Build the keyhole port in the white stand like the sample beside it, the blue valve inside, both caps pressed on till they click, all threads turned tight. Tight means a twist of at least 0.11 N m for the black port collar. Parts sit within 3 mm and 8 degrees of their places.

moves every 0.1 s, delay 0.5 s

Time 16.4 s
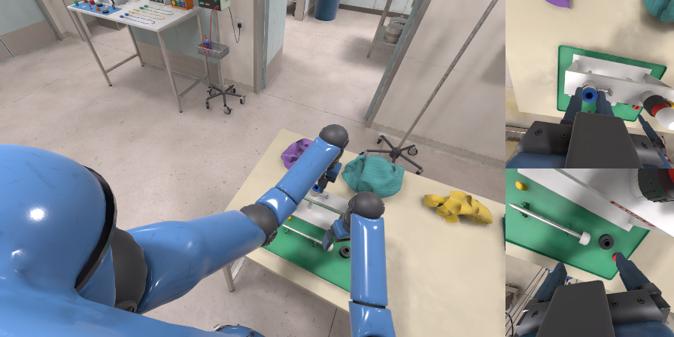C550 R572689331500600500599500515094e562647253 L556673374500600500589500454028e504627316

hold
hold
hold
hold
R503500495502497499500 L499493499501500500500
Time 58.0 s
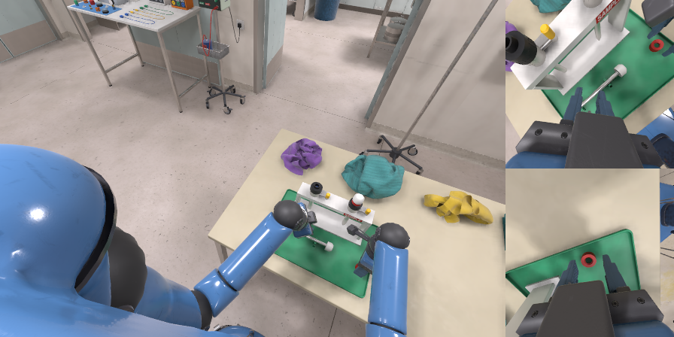C550 R593709320500600500439500421048e566650244 L548688347540586532518527405028e468654274

R500501500
hold
hold
R500500500500500500460
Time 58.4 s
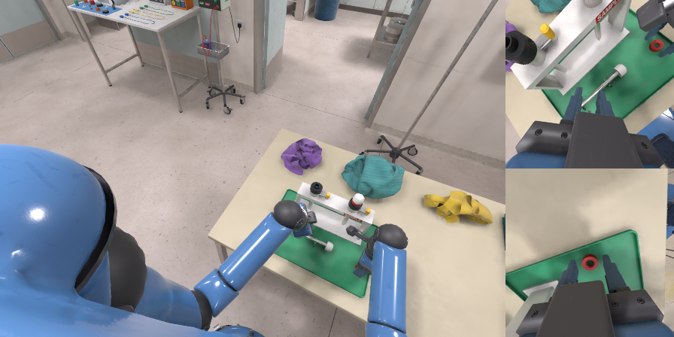C550 R593713320500600500439500421048e566650245 L548688347540586532518527405028e468654274

R500500500500500500460
R500500500500500500460
hold
R500499499500500500460
R500499499500500500470
R500500500
hold
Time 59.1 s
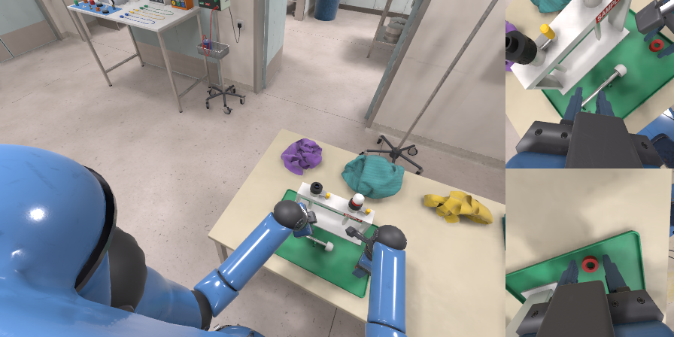C550 R594713320500600500439500421048e566650245 L548688347540586532518527405028e468654274

R499494501
R498485502501500500500
R494475507502500499500
R487467514502500499500
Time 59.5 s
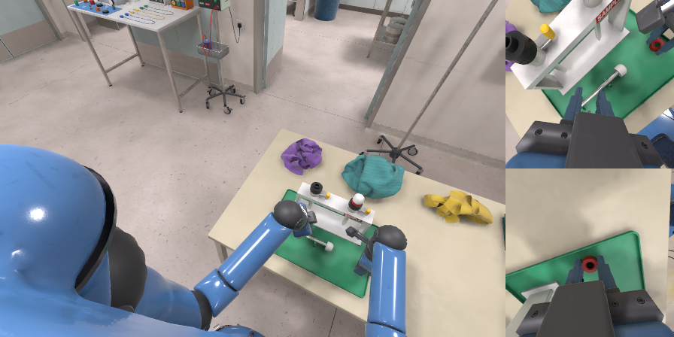C550 R594713320500600500439500421029e566650245 L548688347540586532518527405028e468654274

R482464522503500499500
R480465527504500499500
R479466530504500500500
R478467531504500500500
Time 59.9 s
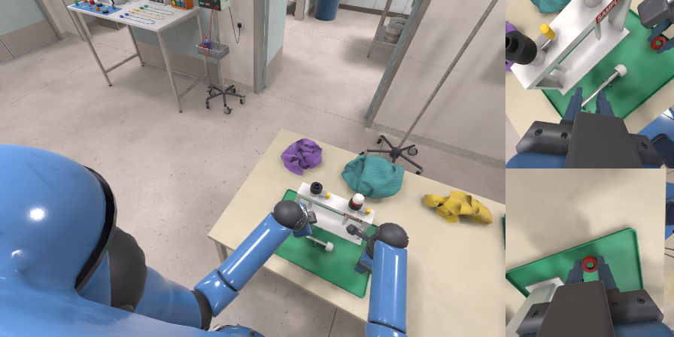C550 R592707321501600502439502421029e566650245 L548688347540586532518527405028e468654274

R478468532504500500500
R478469532503500501500
R478470533
R477472534
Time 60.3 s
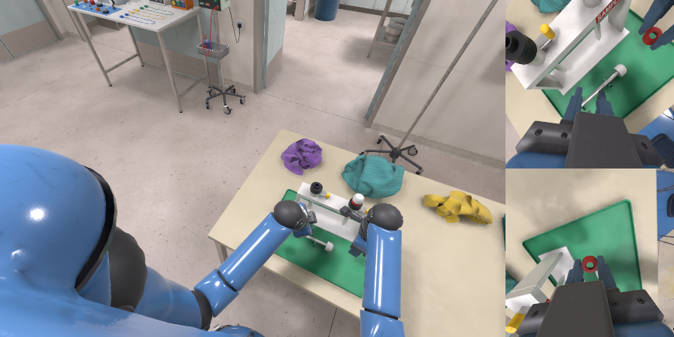C550 R584691333502600507439507421029e565647252 L548688347540586532518527405028e468654274

R477473535499500501500
R478475536498500501500
R479476536496499501500
R478478536495499501500
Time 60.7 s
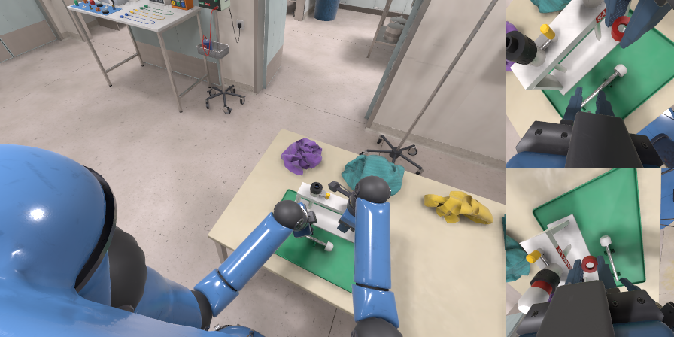C550 R574678347501599511439510421029e563641264 L548688347540586532518527405028e468654274

R481484532495500500500
R486493524496500500500
R492502514498500500500
R497509505499500500500
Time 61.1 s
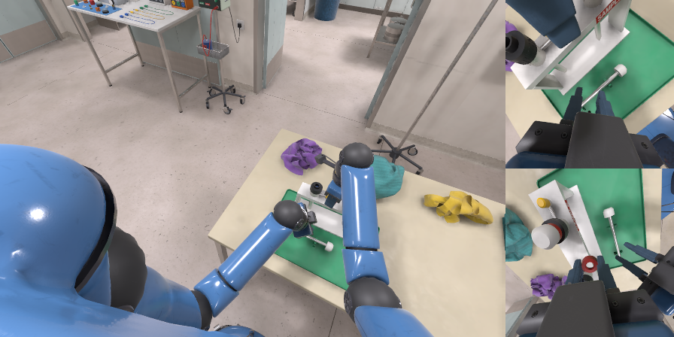C550 R564666363500600507439506421029e560628281 L548688347540586532518527405028e468654274

R500510500
hold
R500501500
hold
